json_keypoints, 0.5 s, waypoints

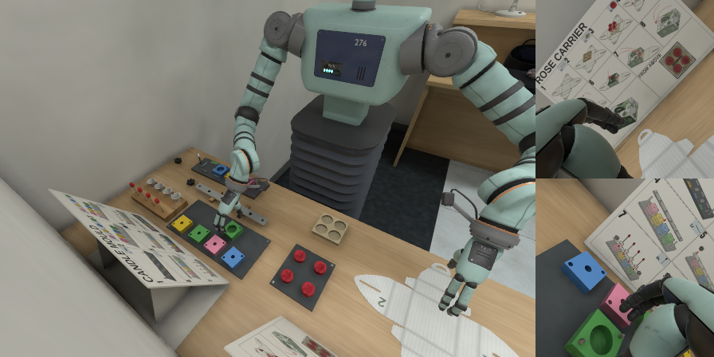R 500 -136 858, 0 0 -100, 99 -12 0, 57, tips 13 5 105, 18 74 105, 3 74 106. L 450 401 981, 0 0 -100, -100 0 0, 81, tips 13 10 103, 18 -89 104, 3 -89 105. Base. Camera 813 236 1467, -60 -43 -67, -56 83 -3
{"right": {"points": [500.5, -135.3, 977.7, 462.0, -131.4, 857.8, 538.2, -140.4, 857.6], "thumb": [12.8, 4.5, 104.6], "index": [17.9, 73.9, 105.5], "middle": [3.0, 73.9, 105.8]}, "left": {"points": [450.2, 401.6, 1101.2, 399.7, 401.5, 981.3, 500.2, 401.5, 981.1], "thumb": [12.7, 10.3, 103.3], "index": [17.8, -89.0, 104.3], "middle": [3.4, -89.5, 105.3]}, "base": [0.0, 0.0, 0.000]}

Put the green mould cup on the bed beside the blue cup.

{"right": {"points": [502.1, -135.5, 944.4, 463.4, -131.3, 824.6, 539.6, -141.0, 824.2], "thumb": [13.0, 4.8, 104.7], "index": [17.9, 74.1, 105.4], "middle": [3.0, 74.0, 105.8]}, "left": {"points": [450.0, 401.0, 1101.6, 399.4, 400.9, 981.7, 500.0, 400.9, 981.5]}}
